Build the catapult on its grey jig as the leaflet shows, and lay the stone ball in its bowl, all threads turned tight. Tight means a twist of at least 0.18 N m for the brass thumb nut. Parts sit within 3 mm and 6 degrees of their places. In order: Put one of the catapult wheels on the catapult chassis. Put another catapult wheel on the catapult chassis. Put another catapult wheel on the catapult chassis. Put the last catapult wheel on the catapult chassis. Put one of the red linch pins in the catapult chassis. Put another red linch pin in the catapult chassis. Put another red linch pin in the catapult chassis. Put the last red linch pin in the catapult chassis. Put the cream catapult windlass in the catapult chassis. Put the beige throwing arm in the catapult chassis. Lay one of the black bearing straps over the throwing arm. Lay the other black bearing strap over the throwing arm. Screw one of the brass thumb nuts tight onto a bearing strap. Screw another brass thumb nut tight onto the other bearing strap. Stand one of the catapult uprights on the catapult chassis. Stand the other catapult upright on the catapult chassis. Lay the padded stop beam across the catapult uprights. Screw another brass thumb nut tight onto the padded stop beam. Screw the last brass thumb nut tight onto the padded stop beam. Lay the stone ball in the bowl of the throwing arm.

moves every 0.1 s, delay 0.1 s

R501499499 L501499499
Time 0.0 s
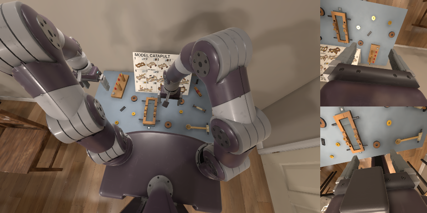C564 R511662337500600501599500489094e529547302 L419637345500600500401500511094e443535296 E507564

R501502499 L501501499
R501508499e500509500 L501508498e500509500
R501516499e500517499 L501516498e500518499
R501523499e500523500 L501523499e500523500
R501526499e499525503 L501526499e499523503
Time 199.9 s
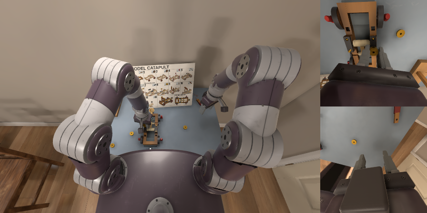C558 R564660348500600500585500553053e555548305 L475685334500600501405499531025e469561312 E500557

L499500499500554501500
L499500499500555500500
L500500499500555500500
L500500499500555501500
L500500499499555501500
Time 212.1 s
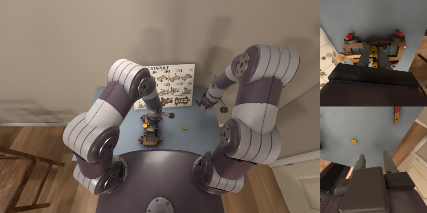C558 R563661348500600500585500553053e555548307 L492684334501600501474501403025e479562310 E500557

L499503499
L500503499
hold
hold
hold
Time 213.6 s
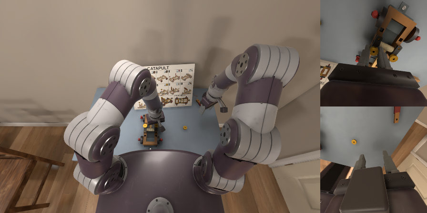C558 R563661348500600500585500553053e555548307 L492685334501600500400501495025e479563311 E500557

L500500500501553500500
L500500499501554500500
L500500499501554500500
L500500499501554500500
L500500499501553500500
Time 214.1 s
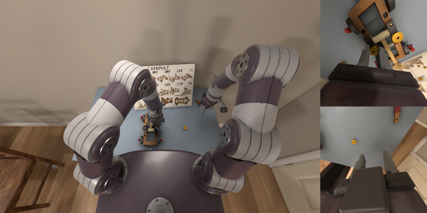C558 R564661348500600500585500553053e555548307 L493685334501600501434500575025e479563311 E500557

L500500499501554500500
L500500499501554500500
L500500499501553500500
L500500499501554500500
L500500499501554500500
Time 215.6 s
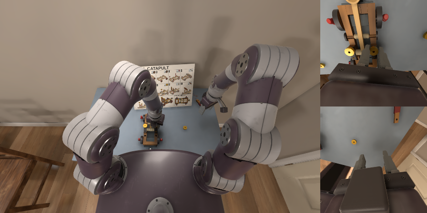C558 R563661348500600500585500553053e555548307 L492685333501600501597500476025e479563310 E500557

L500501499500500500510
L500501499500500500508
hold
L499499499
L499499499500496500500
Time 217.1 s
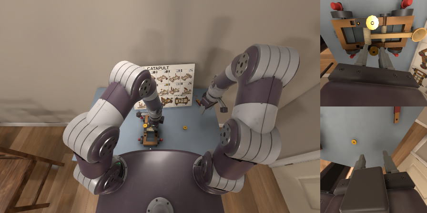C558 R563661348500600500585500553053e555548307 L493686333500600501512499599033e479563310 E500557

L499499499500442499500
L499500499500442499500
L499500499500443500500
L500499500500442500500
L500499500500441500500
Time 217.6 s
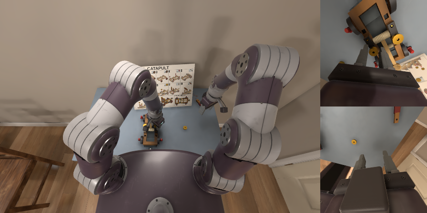C558 R563661348500600500585500553053e555548307 L492686333500600501418500557033e479563310 E500557

L499499499499442499500
L499499499500443499500
L499499499500442500500
L500499499500442500500
L500499499500443499500
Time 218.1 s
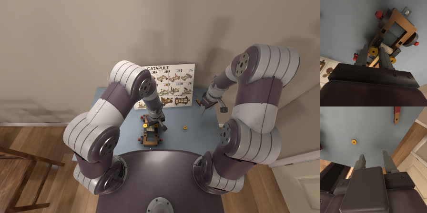C558 R563661348500600500585500553053e555548307 L492685334500600501412501453033e479563310 E500557

L499499499500443499500
L499500499500442500500
L499500499500442500500
L500499499500443499500
L499499499500447499500
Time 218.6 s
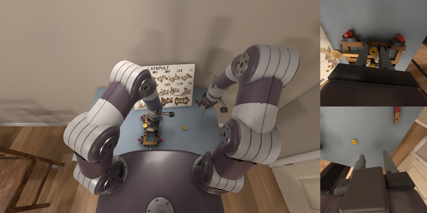C558 R563661348500600500585500553053e555548307 L492686334500600501500501400033e479563310 E500557

L499499499500454500500
L500499499500472500500
L500499499500490500467
hold
hold
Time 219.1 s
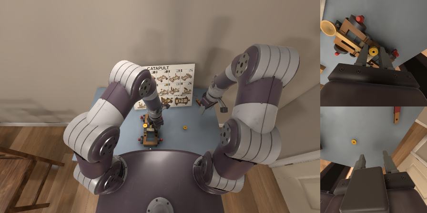C558 R563661348500600500585500553053e555548307 L492685334501600501552500415025e479563310 E500557

hold
L499500500500503500500
L499500500500520500500
L499500499500539500500
L499500499500551500500
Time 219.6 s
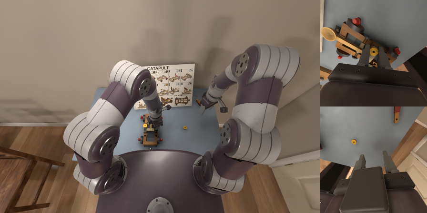C558 R563661348500600500585500553053e555548307 L492685334501600501534500406025e479563311 E500557

L499500499501556500500
L499500499501557500500
L499500499500558500500
L499500499500558500500
L499500500501558500500
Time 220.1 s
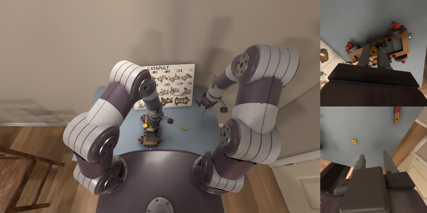C558 R563661348500600500585500553053e555548307 L492685334501600501435501424025e479563310 E500557

L499500500501558500500
L499500500501559500500
L499500500501558500500
L499500500501558500500
L499500499501558500500
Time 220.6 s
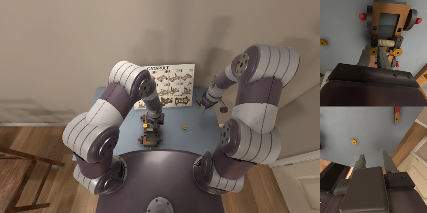C558 R563661348500600500585500553053e555548307 L492686334501600501403501523025e479563310 E500557

L499500499501558500500
L499500499500558501500
L499500499501558501500
L499500500501558500500
L499500500501558500500
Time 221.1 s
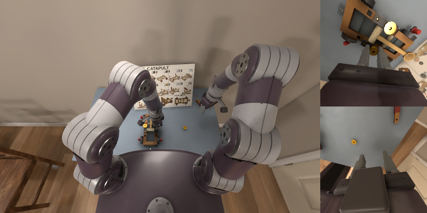C558 R563661348500600500585500553053e555548307 L492686334501600501475500597025e479563310 E500557

L499500500501558500500
L499500499501558500500
L499500499501558500500
L499500499501557500500
L499500499501558500500
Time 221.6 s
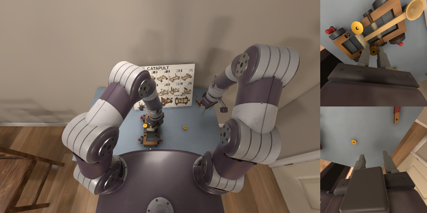C558 R563661348500600500585500553053e555548307 L492686334501600500574499568025e479564310 E500557

L499500500501558500500
L499500499501554500500
L499500499501547500500
L499500499500528500500
hold
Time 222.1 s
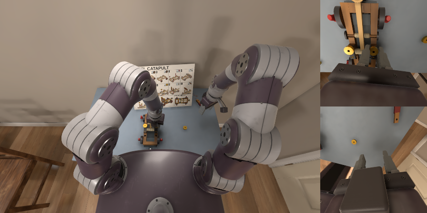C558 R563661348500600500585500553053e555548307 L492686334500600501598500478025e479564310 E500557

hold
hold
L499500499500500500510
L499500499500500500508
hold
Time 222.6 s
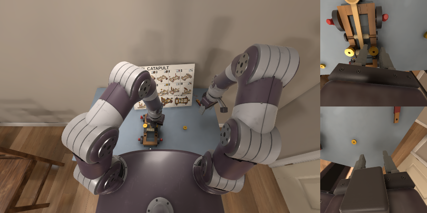C558 R563661348500600500585500553053e555548307 L492686333500600501597500475034e479564310 E500557

L500499500
L500499500500489500500
L500499499500470499500
L499499499500455499500
L499499499500447500500
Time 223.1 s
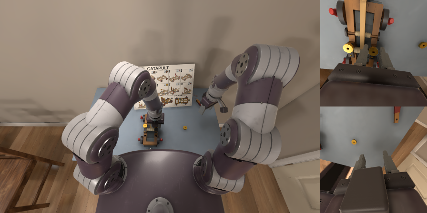C558 R563661348500600500585500553053e555548307 L492686334501600501600499505033e479564310 E500557

L499500499500444500500
L500500499500442500500
L500499499500442500500
L499499499500442500500
L499499499499442500500
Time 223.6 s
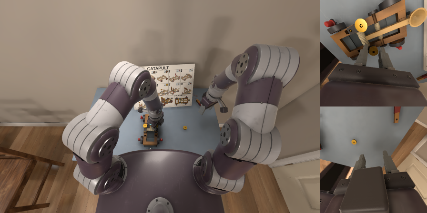C558 R563661348500600500585500553053e555548307 L492686334501600501544499590033e479564310 E500557

L499499499499442500500
L500499500500442500500
L500500499500442500500
L499500499500442499500
L499499499500443499500
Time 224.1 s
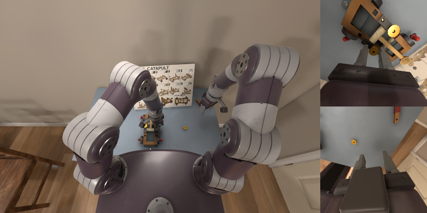C558 R563661348500600500585500553053e555548307 L493686334500600501441500581033e479564310 E500557

L499499499500443500500
L500499499500442500500
L500499499500442499500
L500499500500442499500
L499499499499442500500
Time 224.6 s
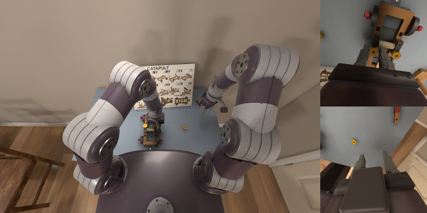C558 R563661348500600500585500553053e555548307 L492686334501600501403501475033e479564310 E500557

L499499499499442500500
L499500499500443500500
L500500499500443500500
L500499499500442499500
L499499499501442499500
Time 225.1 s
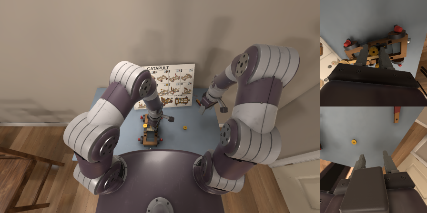C558 R563661348500600500585500553053e555548307 L493686334500600500466500406033e479564311 E500557

L499499499500445500500
L500499499500448500500
L500499499500462500500
L499500499500483500500
L499500499500496500467
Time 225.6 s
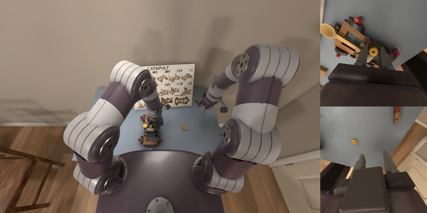C558 R563661348500600500585500553053e555548307 L493686334501600501550500413033e479563310 E500557

hold
hold
hold
L499499499500511500500
L499499499500530500500
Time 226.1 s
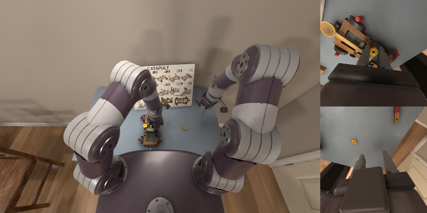C558 R563661348500600500585500553053e555548307 L492686334501600501549500413025e479564311 E500557

L499499499501545500500
L499499499501553500500
L499499499500556500500
L499499500500558500500
L499499500501559500500
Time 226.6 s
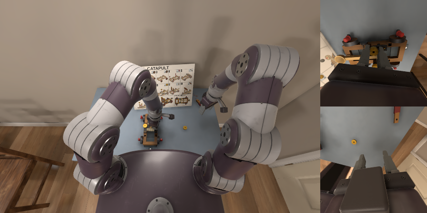C558 R563661348500600500585500553053e555548307 L492686333501600500462501407025e479564310 E500557

L499499500501559500500
L500499499501558500500
L500499499501558500500
L499499500501558500500
L499499500500558500500
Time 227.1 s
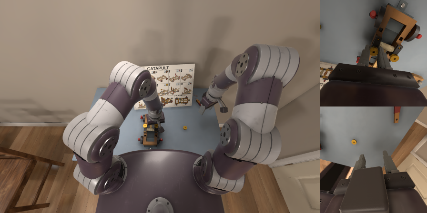C558 R563661348500600500585500553053e555548307 L492686333501600501400501491025e479564310 E500557

L500499500500558500500
L500499499501558500500
L500499499501558500500
L499499499501558500500
L499499499501558500500
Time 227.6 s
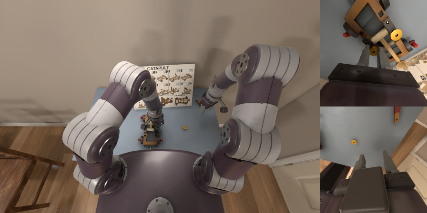C558 R563661348500600500585500553053e555548307 L493686334501600501446500584025e479564310 E500557

L499499499501557501500
L499499499501558501500
L499499499501559500500
L499499499501559500500
L499500499501558500500
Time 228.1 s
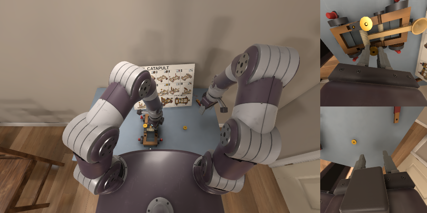C558 R563661348500600500585500553053e555548307 L492686334501600501550499587025e479564310 E500557

L499500499501558500500
L499499499501557500500
L499499499501556500500
L499500499500551500500
L499499499500538500500
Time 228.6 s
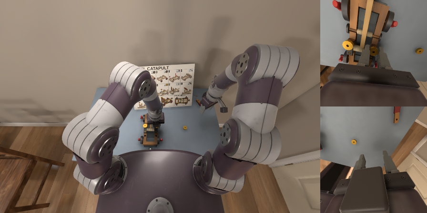C558 R563661348500600500585500553053e555548307 L492686334501600501600500499025e479564310 E500557

L499499499500518500500
hold
hold
L499499500500500500510
L499499500500500500508
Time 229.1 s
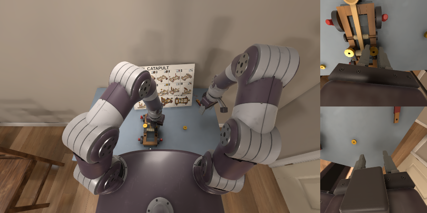C558 R563661348500600500585500553053e555548307 L492686334501600501597500474025e479564310 E500557

hold
hold
L500500499500496500500
L500500499500480500500
L499499499500462500500
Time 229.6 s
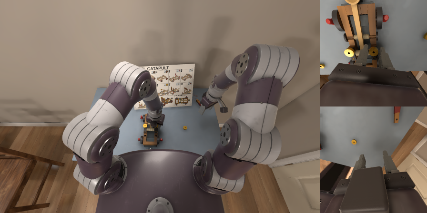C558 R563661348500600500585500553053e555548307 L492686334500600501598500480033e479564310 E500557

L499499499500450500500
L499499499500444500500
L500499499500442500500
L500499499500443500500
L499500499500442500500
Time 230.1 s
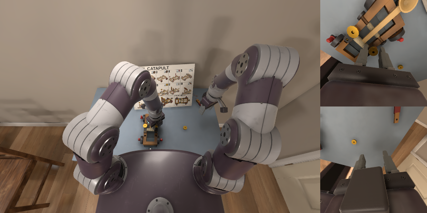C558 R563661348500600500585500553053e555548307 L493686334501600501572499570033e479564310 E500557

L499500499500442500500
L499499499500442500500
L500499499500442500500
L500499499500442499500
L499499499500442499500
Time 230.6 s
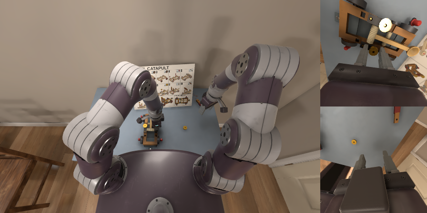C558 R563661348500600500585500553053e555548307 L493686334500600501471499596033e479564310 E500557

L499499499500443500500
L500500499500443500500
L500500499500442499500
L499499499499442499500
L499499500499442500500
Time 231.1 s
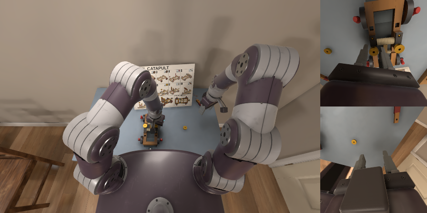C558 R563661348500600500585500553053e555548307 L492686334501600501402501519033e479564310 E500557

L499499500500442500500
L500499499500442500500
L500499498500442499500
L500499499500442499500
L499499499500442500500
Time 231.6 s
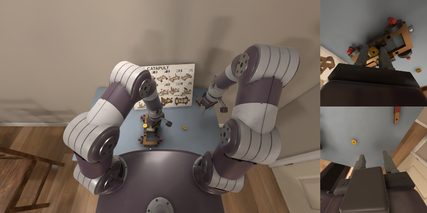C558 R563661348500600500585500553053e555548307 L492686334501600501438501422033e479564310 E500557

L499500499500442500500
L499500499500443500500
L499499499500447500500
L500499499500454500500
L500499499500472500500
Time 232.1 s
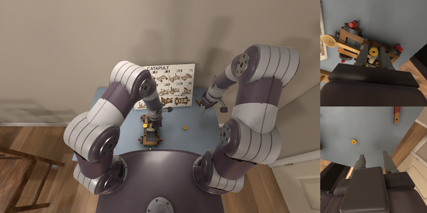C558 R563661348500600500585500553053e555548307 L492686334500600501535501406033e479564311 E500557

L499499499500490500467
hold
hold
hold
L499500499500503500500
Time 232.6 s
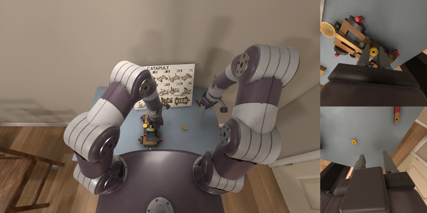C558 R563661348500600500585500553053e555548307 L492686334500600501550500413025e479564311 E500557

L499500499500520500500
L499500499501538500500
L499500499501550500500
L499500499500556500500
L499500499500558500500
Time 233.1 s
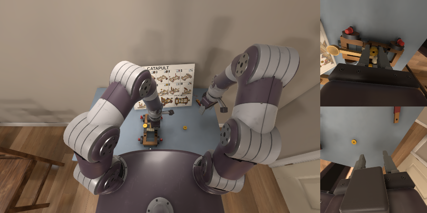C558 R563661348500600500585500553053e555548307 L492686334501600501493501400025e479564311 E500557

L499500500500558500500
L499500500500557500500
L499500500501558500500
L499500500501558500500
L499500500501557500500
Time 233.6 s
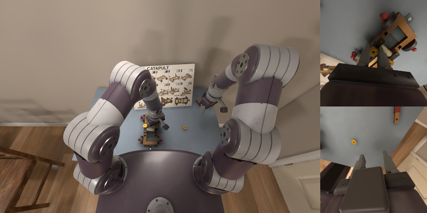C558 R563661348500600500585500553053e555548307 L492686334501600501408501460025e479564311 E500557

L499500500501558500500
L500500500501558500500
L500500500500558500500
L500500500501558500500
L500500500501558500500
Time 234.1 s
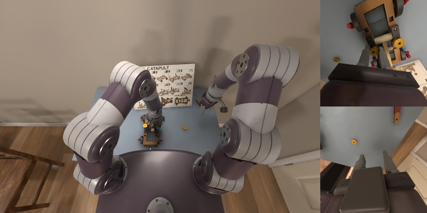C558 R564661348500600500585500553053e555548307 L493686334501600500422500562025e479564311 E500557

L500500500501558500500
L500500500501558500500
L500500500501558500500
L500500500501558500500
L500500500501558500500
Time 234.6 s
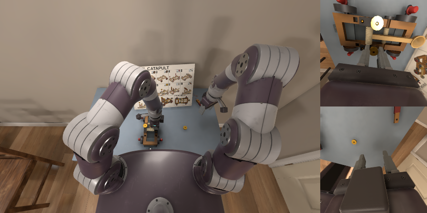C558 R564661348500600500585500553053e555548307 L493686334501600500519500598025e479564311 E500557

L500500500501557500500
L500500499501558500500
L500500499501558500500
L500500499501557499500
L499500499501553499500
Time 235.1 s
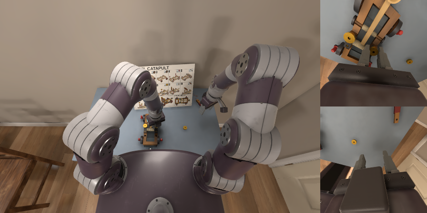C558 R564661348500600500585500553053e555548307 L493686334500600500596500530025e480564310 E500557

L499500499501547499500
L499500499500528500500
hold
hold
L499500499500500500510
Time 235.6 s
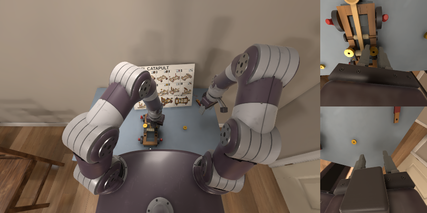C558 R563661348500600500585500553053e555548307 L492686334501600501597500475025e479564310 E500557

L499500499500500500508
hold
hold
L500499499500497500500
L500499499500480500500
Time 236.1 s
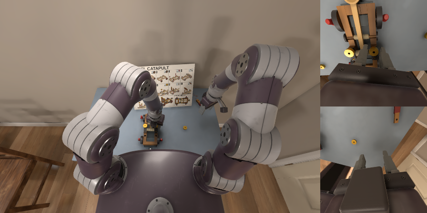C558 R563661348500600500585500553053e555548307 L492686334500600501597500476033e479564310 E500557

L500499500500461500500
L499499500500449499500
L499499499500444499500
L499500499500443500500
L500500499500442500500
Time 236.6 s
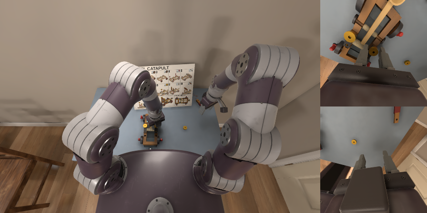C558 R563661348500600500585500553053e555548307 L492686334501600501584499554033e479564310 E500557

L500499499500443500500
L499499499499443500500
L499499499499442500500
L499499499500442500500
L499500499500442500500
